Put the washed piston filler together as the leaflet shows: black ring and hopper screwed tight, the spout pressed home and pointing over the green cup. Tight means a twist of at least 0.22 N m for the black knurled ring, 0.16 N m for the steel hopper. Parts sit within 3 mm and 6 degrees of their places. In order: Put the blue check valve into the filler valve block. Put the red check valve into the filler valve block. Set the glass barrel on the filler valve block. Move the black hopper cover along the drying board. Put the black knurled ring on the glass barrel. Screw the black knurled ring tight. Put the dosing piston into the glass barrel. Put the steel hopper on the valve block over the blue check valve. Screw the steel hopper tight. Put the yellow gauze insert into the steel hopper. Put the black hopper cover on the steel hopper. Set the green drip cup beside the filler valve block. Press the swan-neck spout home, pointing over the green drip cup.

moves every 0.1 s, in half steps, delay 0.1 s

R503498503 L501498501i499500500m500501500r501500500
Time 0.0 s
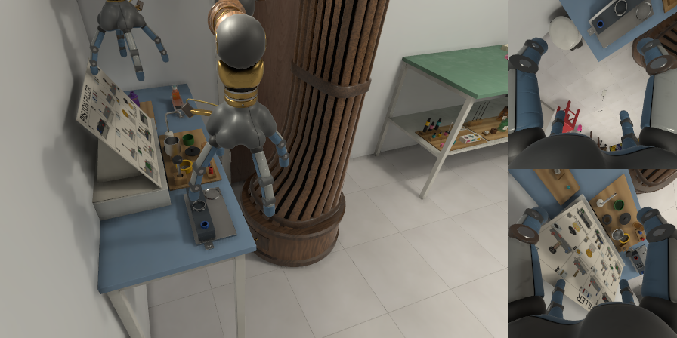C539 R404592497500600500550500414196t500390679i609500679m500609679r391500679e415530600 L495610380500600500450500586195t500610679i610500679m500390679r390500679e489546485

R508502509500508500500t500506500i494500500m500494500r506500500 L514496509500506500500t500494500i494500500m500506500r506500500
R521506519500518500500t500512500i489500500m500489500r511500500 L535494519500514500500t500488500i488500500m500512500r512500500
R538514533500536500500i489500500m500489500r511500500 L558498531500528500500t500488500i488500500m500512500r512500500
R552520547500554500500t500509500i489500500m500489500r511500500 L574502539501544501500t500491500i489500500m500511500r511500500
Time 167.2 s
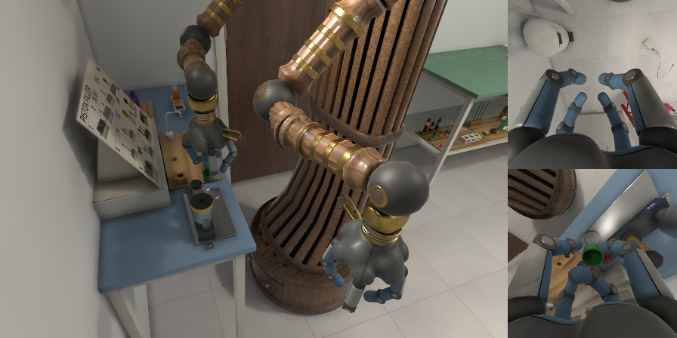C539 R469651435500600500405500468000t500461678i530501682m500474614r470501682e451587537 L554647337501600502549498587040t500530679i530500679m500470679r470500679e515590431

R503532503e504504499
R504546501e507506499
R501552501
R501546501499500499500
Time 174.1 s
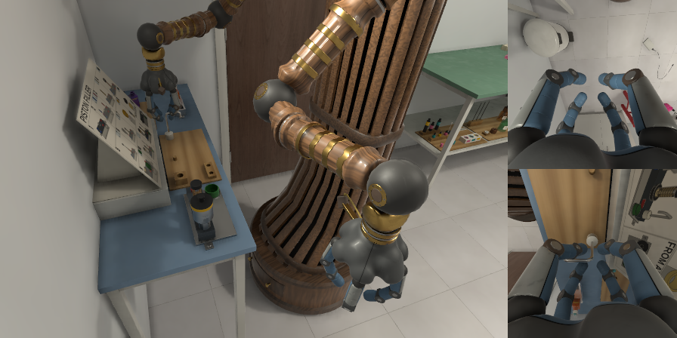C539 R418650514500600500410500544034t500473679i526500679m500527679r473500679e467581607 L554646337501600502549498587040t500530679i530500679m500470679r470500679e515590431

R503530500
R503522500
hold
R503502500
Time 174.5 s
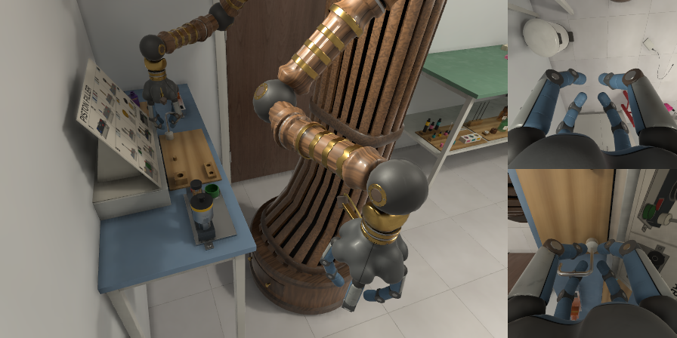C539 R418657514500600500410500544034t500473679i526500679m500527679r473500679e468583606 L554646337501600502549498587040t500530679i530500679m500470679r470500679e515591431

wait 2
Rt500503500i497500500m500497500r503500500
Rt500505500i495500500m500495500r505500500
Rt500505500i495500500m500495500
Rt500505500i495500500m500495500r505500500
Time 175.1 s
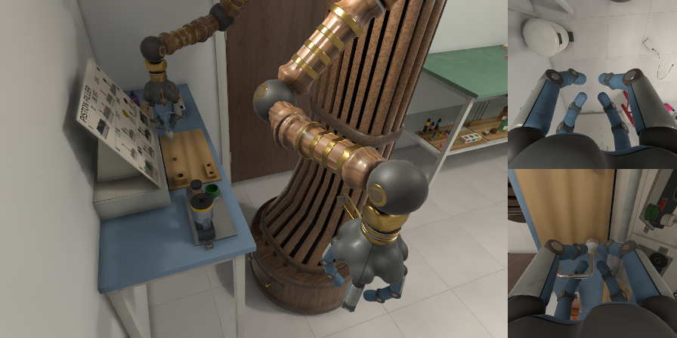C539 R418658514500600500410500544032t500475679i525500679m500526679r474500679e469583606 L554646337501600502549498587040t500530679i530500679m500470679r470500679e515591431

Rt500505500i494500500m500495500r505500500
Rt500505500i494500500m500495500r505500500
Rt500505500i494500500m500494500r505500500
Rt500505500i494500500m500494500r506500500
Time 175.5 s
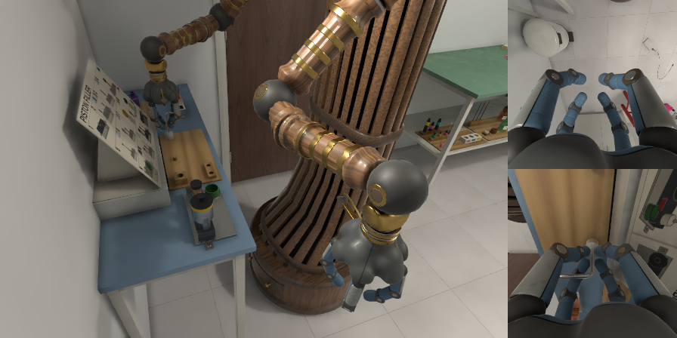C539 R418658514500600500410500544018t500482679i518500679m500519679r481500679e469583606 L554646337501600502549498587040t500530679i530500679m500470679r470500679e515591431

Rt500505500i494500500m500494500r506500500
Rt500505500i494500500m500494500r506500500
Rt500505500i493500499m500494499r506500499
Rt500506500i493500499m500493499r507500499
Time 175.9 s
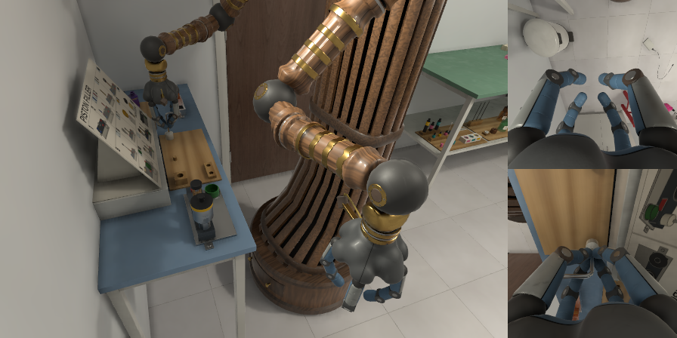C539 R418658514500600500410500544006t500487679i512500680m500513680r487500680e469583606 L554646337501600502549498587040t500530679i530500679m500470679r470500679e515591431

Rt500507496i489500494m500489494r511500494
Rt500519487i471500479m500471480r529500480
Rt500530475i457500461m500457461r543500462
Rt500533473i454500456m500454457r546500457
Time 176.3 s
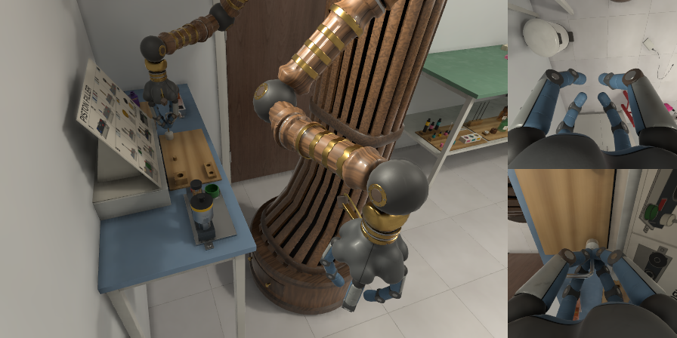C539 R418658514500600500410500544002t500489680i510500681m500511680r488500680e469583606 L554646337501600502549498587040t500530679i530500679m500470679r470500679e515591431

Rt500532474i455500458m500455458r545500458
Rt500531475m500455459r545500459
Ri456500459
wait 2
R503480500
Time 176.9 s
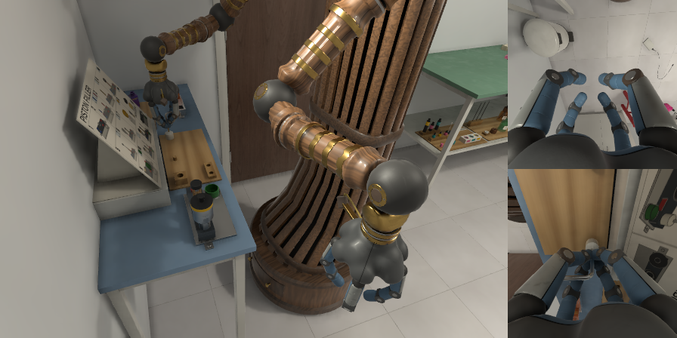C539 R418658515500600500410500544000t500491678i509500679m500510679r490500679e469583606 L554646337501600502549498587040t500530679i530500679m500470679r470500679e515591431

R503462497
R507454493
R513454485
R526462461e478498477
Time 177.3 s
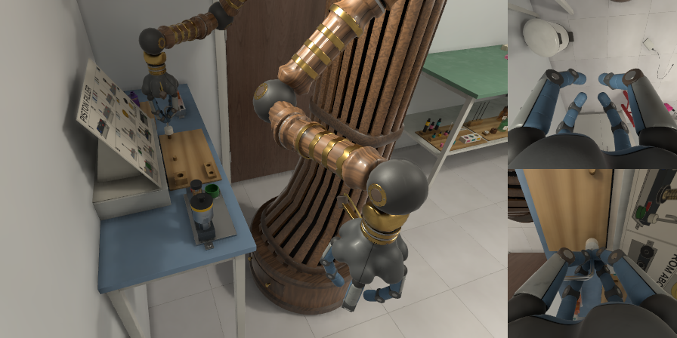C539 R419650514500600500410500544000t500491678i509500679m500510679r490500679e468582606 L554646337501600502549498587040t500530679i530500679m500470679r470500679e515591431

R542472437e474508459
R554480417e477520442
R562486406e480526428
R565490401e480526419
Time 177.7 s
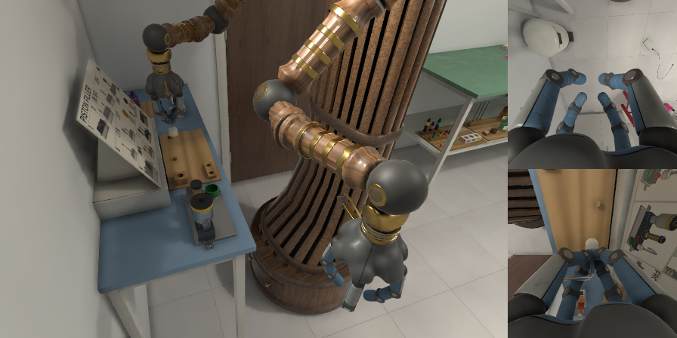C539 R428645499500600500410500544000t500491678i509500679m500510679r490500679e463584598 L554646337501600502549498587040t500530679i530500679m500470679r470500679e515591431

R562492400e462508420
R558490402500502500500e449492419
R552486402e460498410
R551482397e475508402
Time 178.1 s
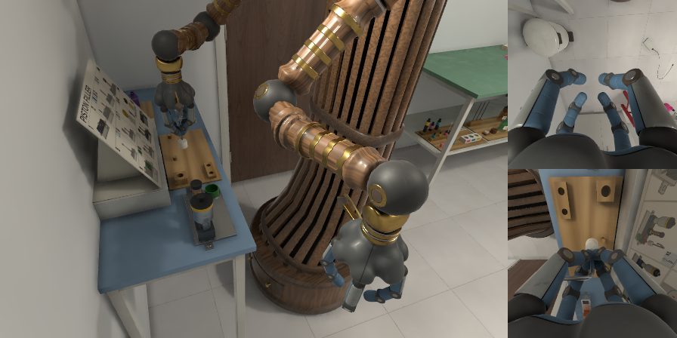C539 R441643476500600501411500545000t500491678i509500679m500510679r490500679e455586581 L554646337501600502549498587040t500530679i530500679m500470679r470500679e515590431

R548478395e480506396
R540472394e479496392
R534470394e455464396
R530472401t500530476m499455458r545500458e433432406
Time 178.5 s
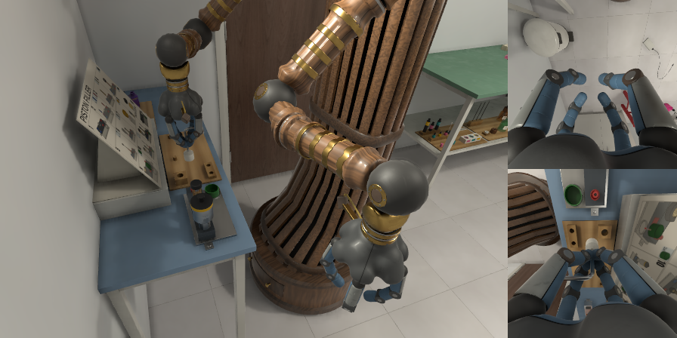C539 R450638452501600501411500545000t500491678i509500679m500510679r490500679e450587557 L554646337501600502549498587040t500530679i530500679m500470679r470500679e515590432

R523474411496502501500e450440412
R518482427e481470429
R516492445e498488443
R510500465
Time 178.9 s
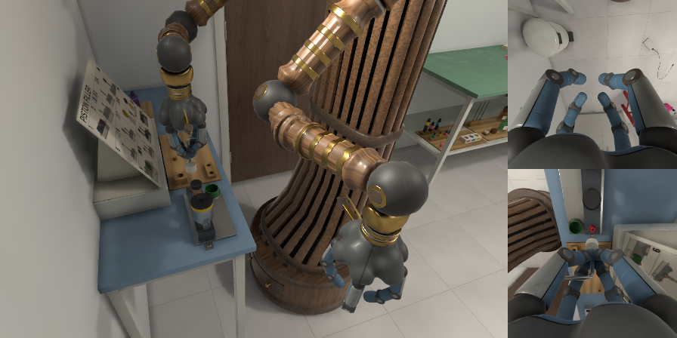C539 R455633434500600501411500546000t500491678i509500679m500510679r490500679e440576537 L554647337501600502549498587040t500530679i530500679m500470679r470500679e515590432

R505508482
R500506494
hold
hold
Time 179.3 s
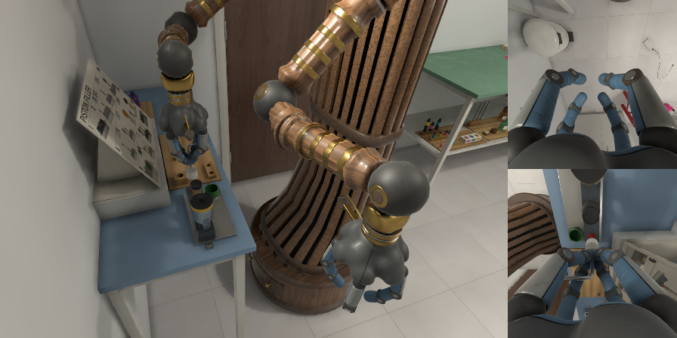C539 R456635429500600500411500546000t500491678i509500679m500510679r490500679e441576532 L554647337501600502549498587040t500530679i530500679m500470679r470500679e515590431

hold
hold
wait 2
R501498504
R500498506
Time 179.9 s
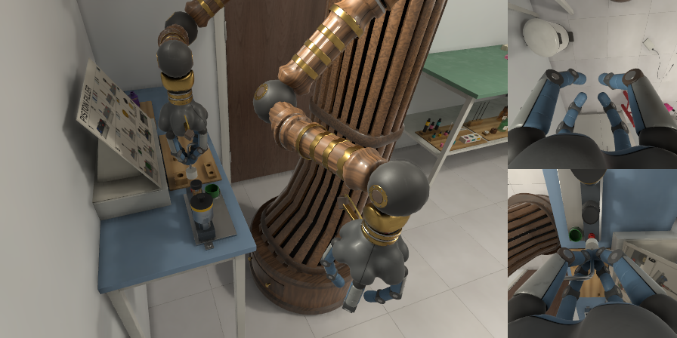C539 R456635429500600500411500545000t500491678i509500679m500510679r490500679e441576532 L554647337501600502549498587040t500530679i530500679m500470679r470500679e515590431

Ri456501460m498455459
hold
hold
R501520501501508501500
R501538501503518500500
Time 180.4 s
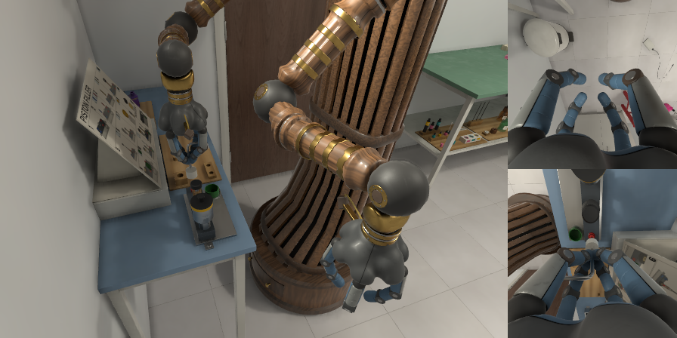C539 R456635430500600500411500545000t500491678i509500679m500510679r489500679e441576533 L554647337501600502549498587040t500530679i530500679m500470679r470500679e515590431

R504544501503524500500e518522496
R503542503501528501500e518520496
R501538501500526503500e520520497
R501532501500520503500e517516497
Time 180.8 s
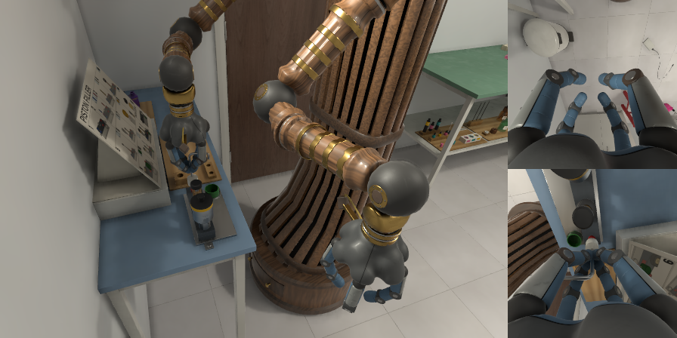C539 R456644430500600502420499560000t500491678i509500679m500510679r489500679e445581532 L554647337501600502549498587040t500530679i530500679m500470679r470500679e515591431

R503528503501510501500e511512497
R503526503500504500500e509508497
R500526503
R501532504
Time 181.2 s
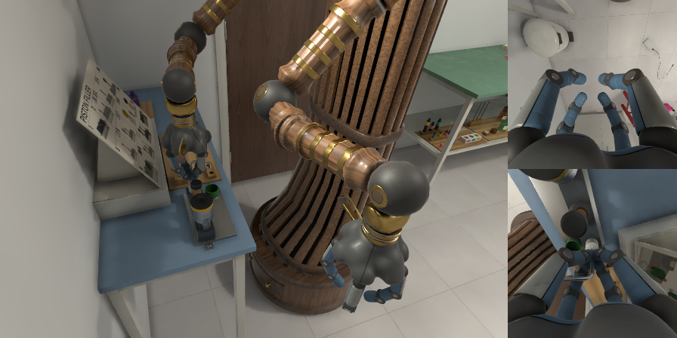C539 R456650430499600502427498568000t500491678i508500679m500510679r489500679e448583532 L554646337501600502549498587040t500530679i530500679m500470679r470500679e515590431

R501532504t500531476i456500459m501455459r545500460
hold
hold
hold
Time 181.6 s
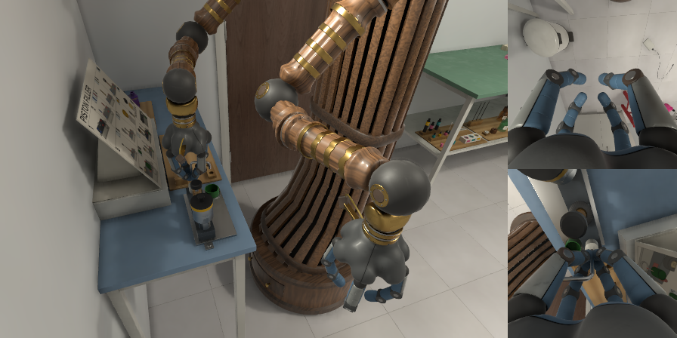C539 R456650430499600502427498568000t500491678i508500678m500510678r489500678e448584532 L554647337500600502549498587040t500530679i530500679m500470679r470500679e516590431

R501520504
R501510504
R500500503
R500492503
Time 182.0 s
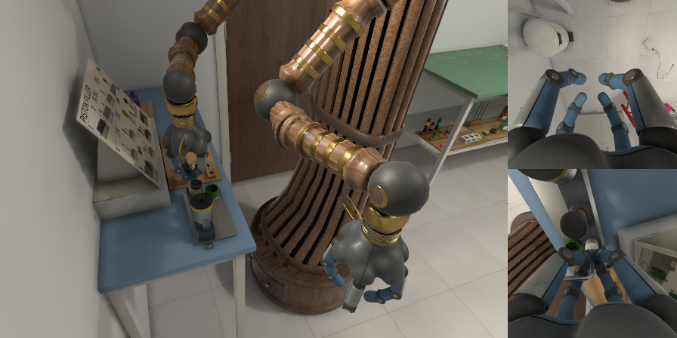C539 R456650430499600502427498568000t500491678i508500678m500510678r489500678e448584532 L554647337501600502549498587040t500530679i530500679m500470679r470500679e515590431

R501492504
hold
hold
R500492503
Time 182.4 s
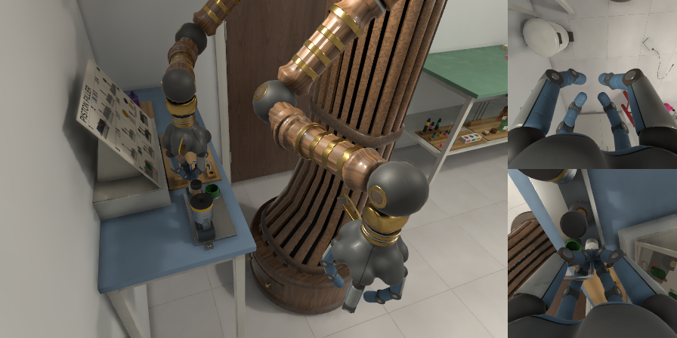C539 R456650430499600502427498568000t500490678i508500678m500509678r489500679e448584532 L554647337501600502549498587040t500530679i530500679m500470679r470500679e515590431

hold
R500496503500498500500
R500500503500496500500e493492496
R500502503500490500500e490490496
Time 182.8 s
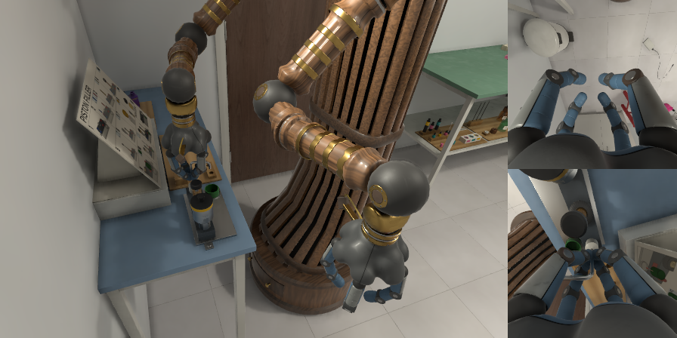C539 R456650430499600502426498568000t500490678i508500678m500509678r489500679e448584532 L554646337501600502549498587040t500530679i530500679m500470679r470500679e515590431

R500504503500482500500e492490497
R500504503500478500500
R500504503500476500500
R501504504500478500500
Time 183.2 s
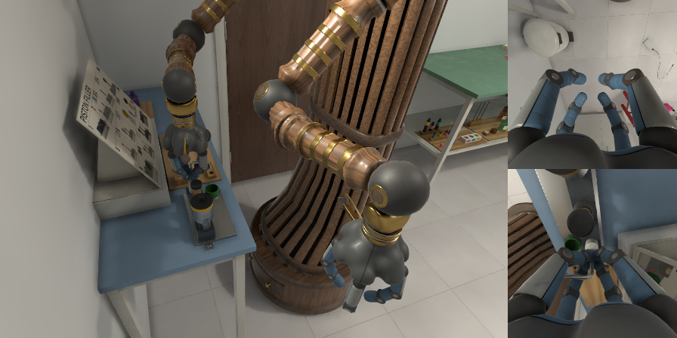C539 R456650430499600502419498559000t500491678i508500678m499509678r489499679e446582532 L554646337501600502549498587040t500530679i530500679m500470679r470500679e515590431

R501504504500480500500
R500504503500484500500
R501502504500488500500e492490497
hold
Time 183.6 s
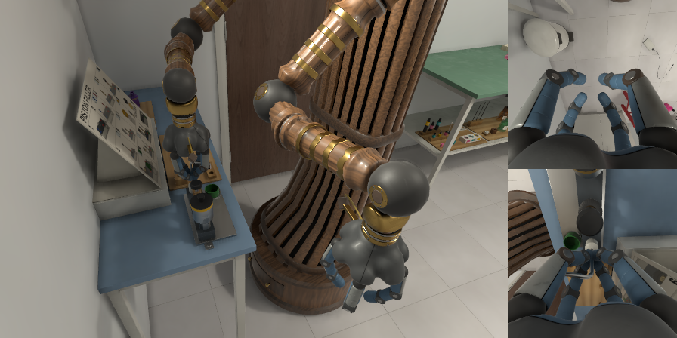C539 R456650430499600502411498546000t500491678i508501678m498509678r489498679e445580532 L554647337501600502549498587040t500530679i530500679m500470679r470500679e515590431

Ri456498460m503456460r545503460
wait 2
R500498503
R500494503
R501490504i456497460r545504459
R501488504
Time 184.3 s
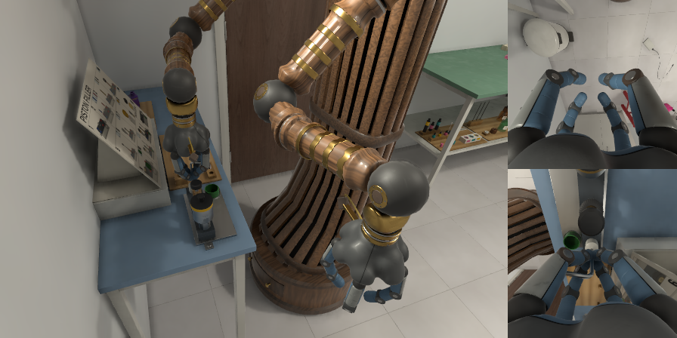C539 R456650430499600502410498544000t500490678i508501678m498509678r489498679e444579532 L554647337501600502549498587040t500530679i530500679m500470679r470500679e515590431

R500484503
R500480503
R500478503i456500459m501456459r545502459
R501486504
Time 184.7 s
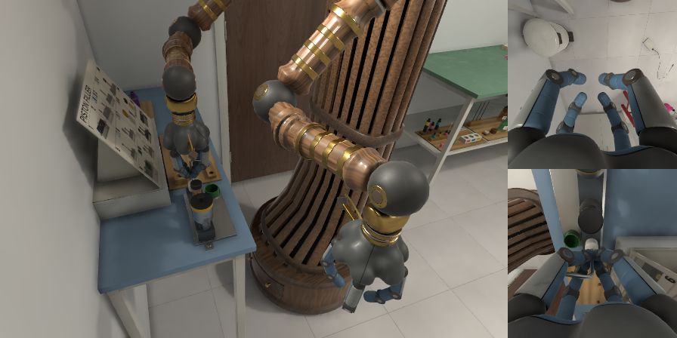C539 R456647430499600502410498544000t500491678i508501678m499510678r489499679e444579532 L554646337501600502549498587040t500530679i530500679m500470679r470500679e515590431

R501492501
R501492501
R501492501
R501490501
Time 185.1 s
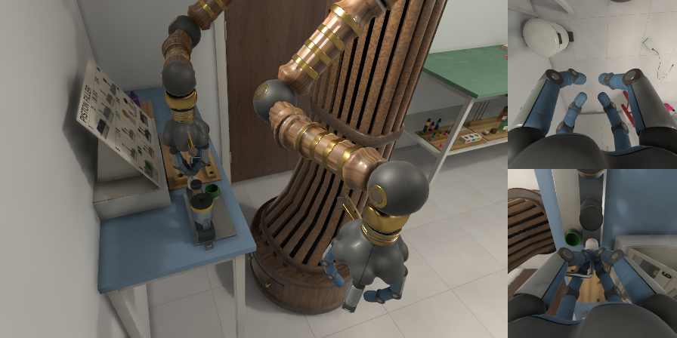C539 R456646430499600502410498544000t500491678i508501678m498510678r489498679e443578532 L554647337501600502549498587040t500530679i530500679m500470679r470500679e515590431

R501488501
R501486501
R500486503
R500488503
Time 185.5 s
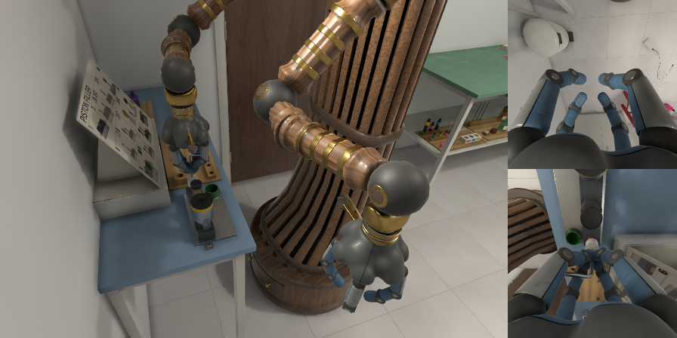C539 R456643430499600502410498544000t500491678i508501678m498510678r489498679e443578532 L554647337501600502549498587040t500530679i530500679m500470679r470500679e515590431

hold
R501496501i456498459m502455459
hold
hold
hold
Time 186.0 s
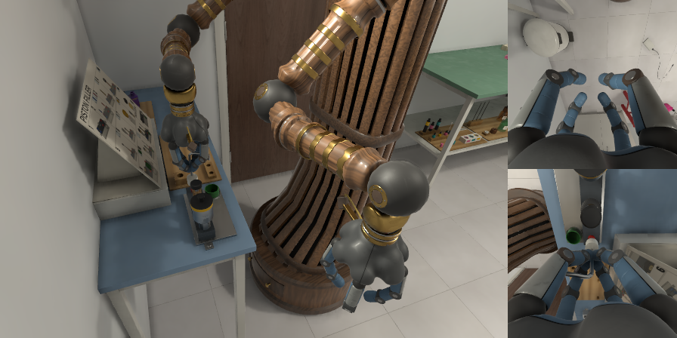C539 R456642430499600502410498544000t500491678i508501678m498510678r489498679e443578532 L554647337501600502549498587040t500530679i530500679m500470679r470500679e515590431

R503500503500492500500e492490497
R503502503500484500500
R501502501500478500500
R501502501500474500500
